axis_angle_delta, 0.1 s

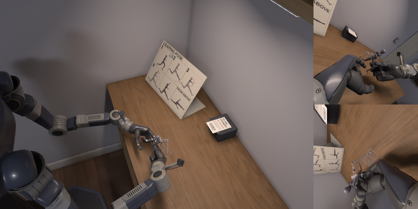R 568 -156 113, 17 98 7, 39 0 -92, 0, tips 15 34 124, 17 54 126, 6 43 68, -10 40 61, -21 39 55. L 544 -124 84, -20 -96 -20, -98 21 2, 40, tips 15 -9 125, 15 -84 125, 6 -43 74, -10 -40 66, -22 -39 59. Base. Camera 262 -690 1093, 34 58 -74, 86 -52 -1

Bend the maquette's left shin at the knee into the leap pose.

right position: 0.0 0.0 0.0; thumb: 0.2 1.4 -0.5; index: 0.2 -1.5 -0.7; middle: 0.0 0.0 -0.2; ring: 0.0 0.0 -0.2; little: 0.0 0.0 -0.2
left position: 0.0 0.0 0.0; gripper: 4.0; thumb: 0.0 0.0 0.0; index: 0.0 0.0 0.0; middle: 0.0 0.0 0.0; ring: 0.0 0.0 0.0; little: 0.0 0.0 0.0
base: 0.0 0.0 0.0
